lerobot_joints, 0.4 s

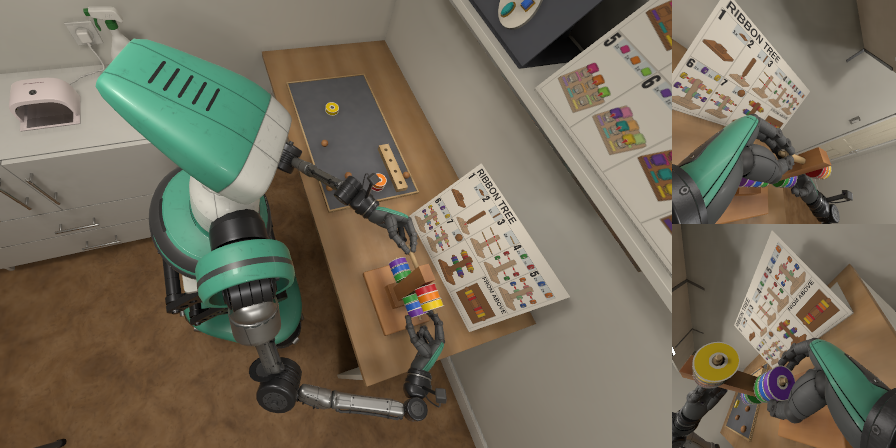R joints 6 41 26 84 122 -79 20, 465 -377 929, -2 100 4, 98 3 -20, 53, tips 15 12 124, 24 79 125, 6 80 125, -10 43 56, -22 42 51. L joints 46 9 -53 114 17 -47 117, 461 -216 1032, 0 -100 -6, -98 -1 21, 0, tips 17 -41 123, 24 -54 125, 5 -55 124, -10 -43 56, -22 -42 51. Torso joints 202. Base. Camera 100 -411 1783, 24 37 -90, 95 -30 13
{"right_j1.pos": 5.7, "right_j2.pos": 41.5, "right_j3.pos": 26.2, "right_j4.pos": 83.9, "right_j5.pos": 122.4, "right_j6.pos": -79.4, "right_j7.pos": 20.0, "right_grip.pos": 55, "right_thumb_x.pos": 14.6, "right_thumb_y.pos": 11.7, "right_thumb_z.pos": 124.2, "right_index_x.pos": 24.3, "right_index_y.pos": 79.2, "right_index_z.pos": 125.4, "right_middle_x.pos": 6.1, "right_middle_y.pos": 80.4, "right_middle_z.pos": 125.1, "right_ring_x.pos": -10.4, "right_ring_y.pos": 43.2, "right_ring_z.pos": 55.7, "right_little_x.pos": -22.0, "right_little_y.pos": 41.6, "right_little_z.pos": 51.1, "left_j1.pos": 45.6, "left_j2.pos": 8.6, "left_j3.pos": -53.4, "left_j4.pos": 114.1, "left_j5.pos": 16.6, "left_j6.pos": -46.8, "left_j7.pos": 117.3, "left_grip.pos": 0, "left_thumb_x.pos": 17.0, "left_thumb_y.pos": -41.0, "left_thumb_z.pos": 123.0, "left_index_x.pos": 24.5, "left_index_y.pos": -53.8, "left_index_z.pos": 125.1, "left_middle_x.pos": 4.7, "left_middle_y.pos": -54.9, "left_middle_z.pos": 124.5, "left_ring_x.pos": -10.2, "left_ring_y.pos": -42.9, "left_ring_z.pos": 56.0, "left_little_x.pos": -22.0, "left_little_y.pos": -42.0, "left_little_z.pos": 50.8, "t1.pos": 202.3, "forward.pos": 0.0, "left.pos": 0.0, "turn_left.pos": 0.0}

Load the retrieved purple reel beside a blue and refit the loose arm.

{"right_j1.pos": 5.7, "right_j2.pos": 41.5, "right_j3.pos": 26.2, "right_j4.pos": 83.8, "right_j5.pos": 122.5, "right_j6.pos": -79.4, "right_j7.pos": 20.0, "right_grip.pos": 63, "right_thumb_x.pos": 14.6, "right_thumb_y.pos": 8.5, "right_thumb_z.pos": 124.2, "right_index_x.pos": 24.2, "right_index_y.pos": 84.2, "right_index_z.pos": 125.4, "right_middle_x.pos": 6.0, "right_middle_y.pos": 84.4, "right_middle_z.pos": 125.1, "right_ring_x.pos": -10.3, "right_ring_y.pos": 41.7, "right_ring_z.pos": 62.5, "right_little_x.pos": -21.8, "right_little_y.pos": 39.1, "right_little_z.pos": 56.6, "left_j1.pos": 45.6, "left_j2.pos": 8.6, "left_j3.pos": -53.4, "left_j4.pos": 114.1, "left_j5.pos": 16.6, "left_j6.pos": -46.8, "left_j7.pos": 117.3, "left_grip.pos": 0, "left_thumb_x.pos": 17.5, "left_thumb_y.pos": -56.5, "left_thumb_z.pos": 116.6, "left_index_x.pos": 21.9, "left_index_y.pos": -45.3, "left_index_z.pos": 121.8, "left_middle_x.pos": 5.2, "left_middle_y.pos": -46.9, "left_middle_z.pos": 120.5, "left_ring_x.pos": -10.6, "left_ring_y.pos": -42.4, "left_ring_z.pos": 55.6, "left_little_x.pos": -21.6, "left_little_y.pos": -41.8, "left_little_z.pos": 51.0, "t1.pos": 202.3, "forward.pos": 0.0, "left.pos": 0.0, "turn_left.pos": 0.0}
